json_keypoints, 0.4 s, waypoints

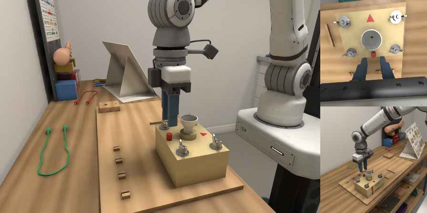R 536 122 141, 0 0 -100, 3 100 0, 28. Camera 692 520 328, -30 -89 -35, -95 32 0
{"arm": {"points": [536.4, 122.4, 260.8, 535.6, 98.3, 140.8, 537.0, 146.6, 140.9]}}

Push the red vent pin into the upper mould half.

{"arm": {"points": [517.2, 117.3, 349.9, 515.8, 77.2, 229.9, 518.2, 157.6, 230.0]}}
